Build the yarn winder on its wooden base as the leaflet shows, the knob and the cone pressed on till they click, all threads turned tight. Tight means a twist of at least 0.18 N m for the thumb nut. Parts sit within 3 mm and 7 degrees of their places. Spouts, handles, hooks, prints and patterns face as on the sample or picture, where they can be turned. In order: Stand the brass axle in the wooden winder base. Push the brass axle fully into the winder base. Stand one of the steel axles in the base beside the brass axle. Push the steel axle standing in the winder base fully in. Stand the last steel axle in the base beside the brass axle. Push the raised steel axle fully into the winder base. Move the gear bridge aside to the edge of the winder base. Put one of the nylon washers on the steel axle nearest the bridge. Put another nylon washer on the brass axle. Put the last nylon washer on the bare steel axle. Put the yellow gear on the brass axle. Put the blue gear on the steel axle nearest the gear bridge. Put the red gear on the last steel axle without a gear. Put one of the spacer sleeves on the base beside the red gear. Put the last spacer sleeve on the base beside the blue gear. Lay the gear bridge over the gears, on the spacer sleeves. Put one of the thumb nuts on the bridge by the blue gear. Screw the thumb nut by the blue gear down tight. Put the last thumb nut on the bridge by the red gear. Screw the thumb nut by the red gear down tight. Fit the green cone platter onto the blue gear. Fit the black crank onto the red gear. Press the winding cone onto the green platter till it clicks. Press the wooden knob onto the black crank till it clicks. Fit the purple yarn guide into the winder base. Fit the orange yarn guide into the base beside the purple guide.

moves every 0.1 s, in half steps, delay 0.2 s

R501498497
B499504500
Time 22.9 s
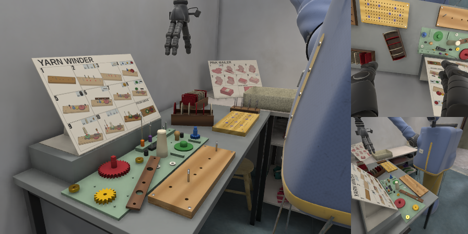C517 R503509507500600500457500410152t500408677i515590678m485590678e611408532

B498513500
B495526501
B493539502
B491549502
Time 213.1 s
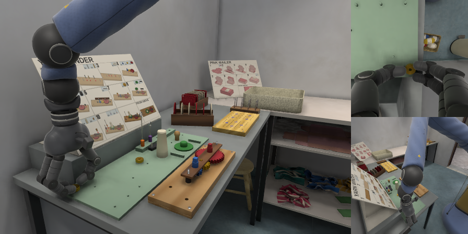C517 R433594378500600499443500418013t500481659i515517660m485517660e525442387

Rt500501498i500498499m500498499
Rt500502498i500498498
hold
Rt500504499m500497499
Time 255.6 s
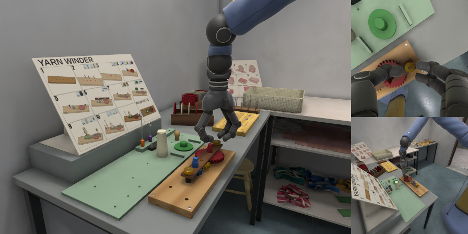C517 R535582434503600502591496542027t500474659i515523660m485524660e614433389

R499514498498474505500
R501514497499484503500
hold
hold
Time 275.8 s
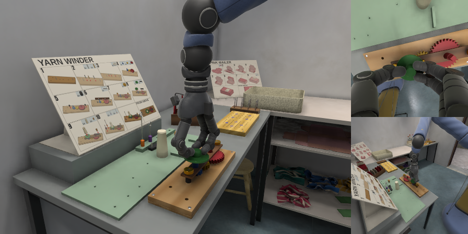C517 R513576396502600499572499570015t500481657i515516659m485521661e607434392

R503506497
R503512497
R503516497
R501520497
R501524497
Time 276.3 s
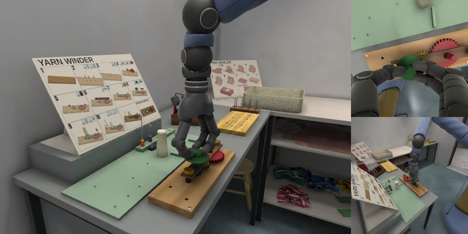C517 R513576395501600500572499570015t500481656i515517659m485521661e607434392

R504528499
R504530499
R504534499
R504538499
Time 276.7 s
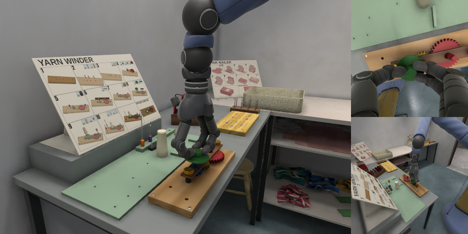C517 R513577395501600500572499570016t500481654i515517659m485522661e606435392

R504540499
R500498500500500500500t500512499
R502496499499500498500
hold
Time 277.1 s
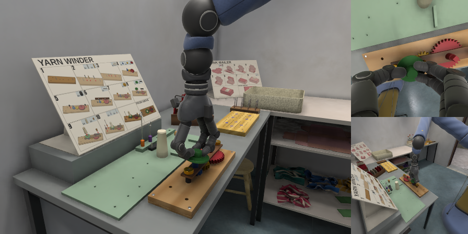C517 R513578395501600500572499570016t500482652i515518659m485523661e606435393

R503504497
hold
hold
R506500498
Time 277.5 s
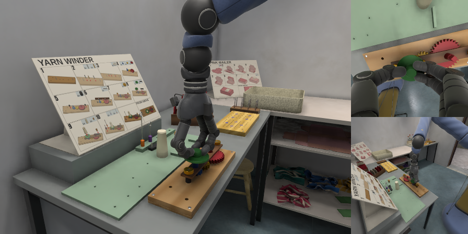C517 R513577395502600500572499570015t500482655i515517660m485522662e606434392

R503496497499500498500
R500496496497500497500
R496494495494500496500
hold
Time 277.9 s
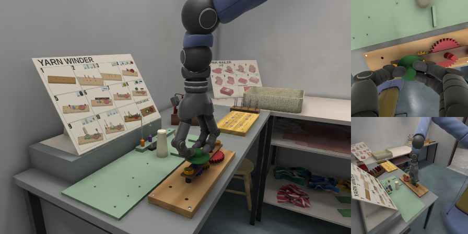C517 R513577395502600499572499570015t500482656i515517660m485522662e606434392

R499496496499500498500t500511495i500490495m500485492
hold
R501496497t500509496i500492496m500486494
hold
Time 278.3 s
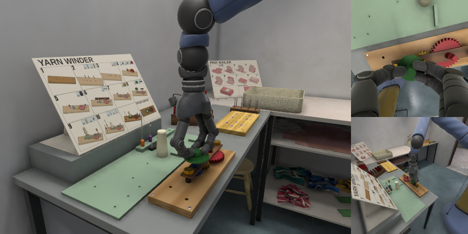C517 R513576395504600497572499570015t500482657i515516660m485522662e604433392

hold
R501498497498500501500m500487493
R499500498496500501500
R499500498496500501500
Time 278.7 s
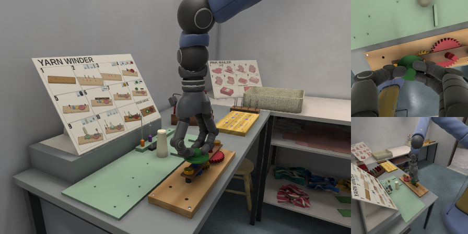C517 R513576395504600497572499570015t500481657i515516661m485521662e604433392

R501496497500500500500
Rt500510495m500486493
R501498497500500500500
R501498497
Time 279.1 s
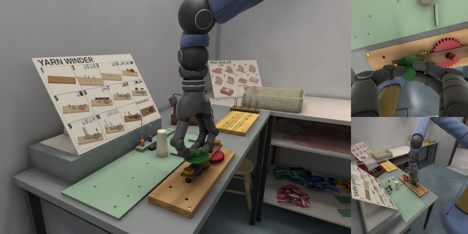C517 R513576395504600495572501570015t500481657i515516661m485521662e605434392

hold
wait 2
R499496498
R499494498
R499492496
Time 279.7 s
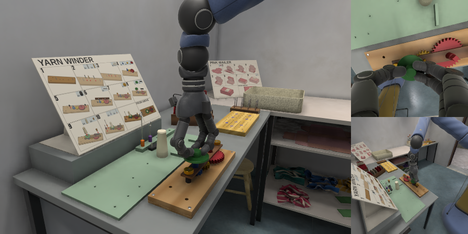C517 R513576395504600495572501570015t500481657i515516660m485521662e605434392

R499494496
R499498496
hold
R499500498
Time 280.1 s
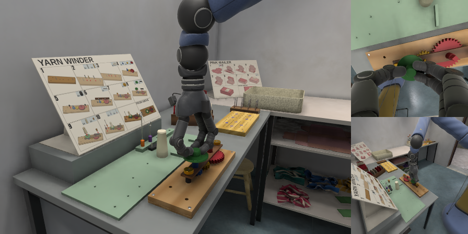C517 R512576395504600495572501570015t500481657i515516661m485521662e604434392

R501500497
R501500497
R501500497
R501502497
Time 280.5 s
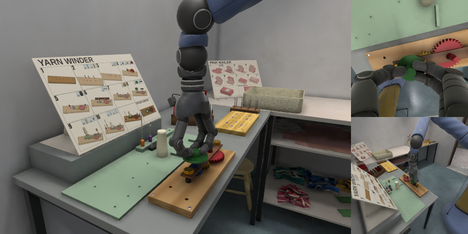C517 R512576395504600495572501570015t500481657i515516660m485521662e604434392

R501496497t500512493i500491495
Rt500513493m500485492
hold
hold
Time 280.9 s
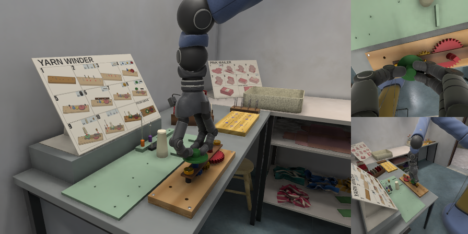C517 R512576395504600495572501570015t500482657i515516660m485521662e604434392

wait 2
R501498497500516500500
R499498498500534500500
R500498500500540500500t500513492i500490495m500484492
R502498499500540500500t500514492m500483492
